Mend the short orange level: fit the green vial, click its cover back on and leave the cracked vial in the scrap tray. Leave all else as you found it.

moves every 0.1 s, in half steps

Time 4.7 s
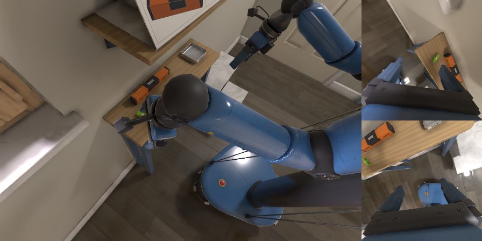C562 R570609372469595501568522570094e659576343 L489607297466592520481472594094e584577271

hold
R500504500 L500504500
R500516500e500516500 L500516500e500516500
R500530500e500534500 L500530500e500534500
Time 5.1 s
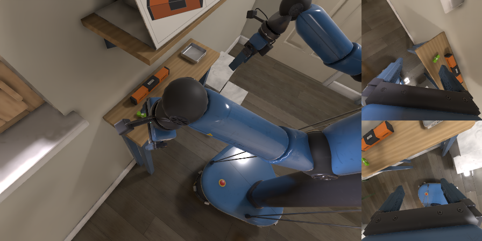C562 R570611372469595501568522570094e659577343 L489610297466592520481472594094e584578271

R500542500e500542500 L500542500e500542500
R500550500e503542498 L500550500e503540500
R500548500e503540498 L500548500e503540500
R500542500e502540499 L500542500e500540500
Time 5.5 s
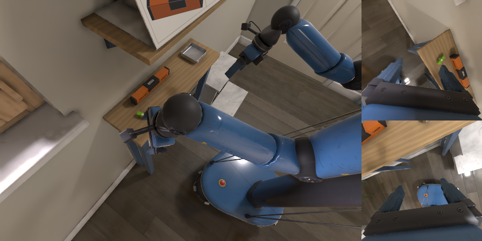C562 R570622372469595501568522570094e660586343 L489620297466592520481472594094e584587271

R500538500e500540500 L500538500e500540500
R502540499e500540500 L500538500e500540500
R500538500e500540500 L500538500e500540500
R500538500e500540500 L500538500e500540500
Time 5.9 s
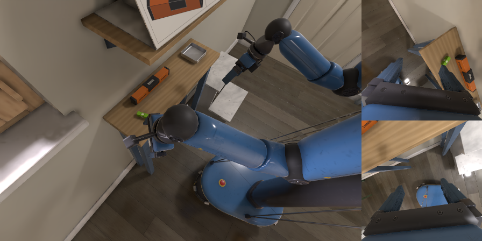C562 R570631372469595501568522570094e660595343 L489629297466592520481472594094e584596271

R500536500e500540500 L500536500e500540500
R502530499e498540501 L500528500e497540500
R500516500e497528502 L502516499e496530501
hold
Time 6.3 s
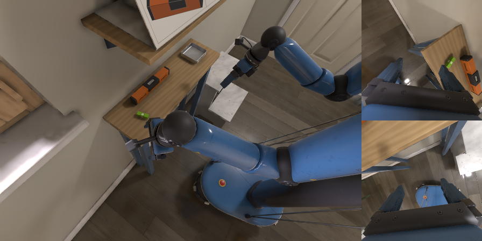C562 R570636372468595501568522570094e659603343 L489634297466592520481472594094e584604271

L500500500
L500500500
hold
hold
B500503502
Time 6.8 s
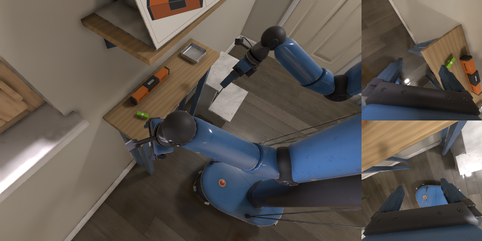C562 R570636372469595501568522570094e659603343 L489634297466592520481472594094e584604271

B501511506
B502523511
B503533516
R494500495 B503542520
